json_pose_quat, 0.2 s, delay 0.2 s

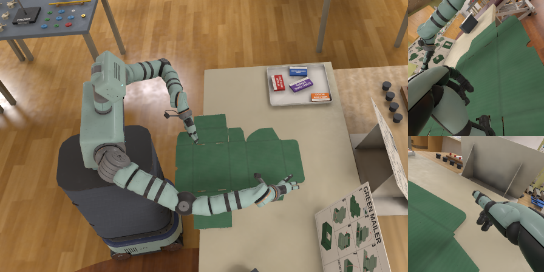R 741 -324 52, 9 45 -89, 100 -4 9, 0, tips 54 81 67, 20 68 88, 4 70 93. L 403 3 43, 6 -17 -98, -35 92 -18, 28, tips 13 -11 91, 13 -68 91, 5 -36 62. Base. Camera 463 -1076 1519, 0 59 -80, 98 -14 -11
{"right": {"position": [0.741, -0.324, 0.052], "rotation": [0.132, -0.693, -0.680, -0.198], "gripper": 0.000, "thumb": [0.054, 0.081, 0.067], "index": [0.020, 0.068, 0.088], "middle": [0.004, 0.070, 0.093]}, "left": {"position": [0.403, 0.003, 0.043], "rotation": [0.013, -0.181, 0.979, -0.092], "gripper": 0.028, "thumb": [0.013, -0.011, 0.091], "index": [0.013, -0.068, 0.091], "middle": [0.005, -0.036, 0.062]}, "base": [0.000, 0.000, 0.000]}

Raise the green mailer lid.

{"right": {"position": [0.748, -0.323, 0.025], "rotation": [0.133, -0.692, -0.680, -0.203]}, "left": {"position": [0.346, -0.015, 0.034], "rotation": [0.004, -0.041, 0.994, -0.104], "thumb": [0.013, -0.012, 0.090], "middle": [0.005, -0.037, 0.063]}}
